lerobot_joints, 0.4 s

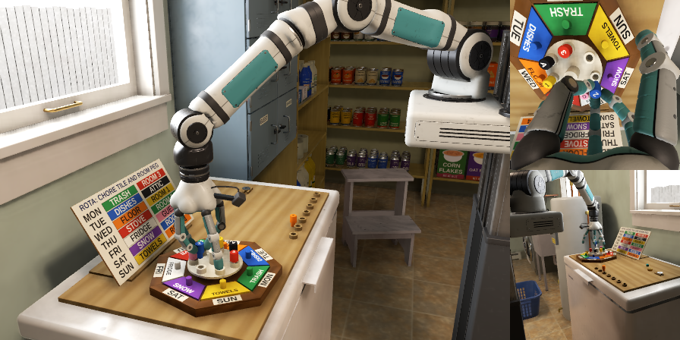R joints -43 66 63 0 52 12, 556 465 114, -1 -1 -100, 86 52 -1, 14, tips 0 -14 147, 89 -29 145, 10 13 146, -9 12 147, -89 -29 145. Torso joints 861. Base. Camera 162 1226 568, 31 -89 -32, -94 -33 -1
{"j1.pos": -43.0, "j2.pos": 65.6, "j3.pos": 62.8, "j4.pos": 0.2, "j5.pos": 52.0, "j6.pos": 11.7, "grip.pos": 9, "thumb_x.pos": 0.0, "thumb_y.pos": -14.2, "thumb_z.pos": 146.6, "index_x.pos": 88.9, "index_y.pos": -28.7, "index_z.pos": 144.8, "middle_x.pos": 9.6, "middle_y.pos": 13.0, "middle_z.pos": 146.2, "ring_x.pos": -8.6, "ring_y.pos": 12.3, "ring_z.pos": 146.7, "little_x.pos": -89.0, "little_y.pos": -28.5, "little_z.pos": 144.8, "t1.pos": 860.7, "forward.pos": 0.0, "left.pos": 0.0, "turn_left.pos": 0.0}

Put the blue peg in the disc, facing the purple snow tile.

{"j1.pos": -43.0, "j2.pos": 67.3, "j3.pos": 61.8, "j4.pos": 0.3, "j5.pos": 50.8, "j6.pos": 11.5, "grip.pos": 0, "thumb_x.pos": 0.0, "thumb_y.pos": -3.4, "thumb_z.pos": 140.7, "index_x.pos": 89.0, "index_y.pos": -28.7, "index_z.pos": 144.7, "middle_x.pos": 3.7, "middle_y.pos": 5.2, "middle_z.pos": 141.2, "ring_x.pos": -2.8, "ring_y.pos": 3.5, "ring_z.pos": 141.0, "little_x.pos": -89.1, "little_y.pos": -28.4, "little_z.pos": 144.7, "t1.pos": 860.7, "forward.pos": 0.0, "left.pos": 0.0, "turn_left.pos": 0.0}
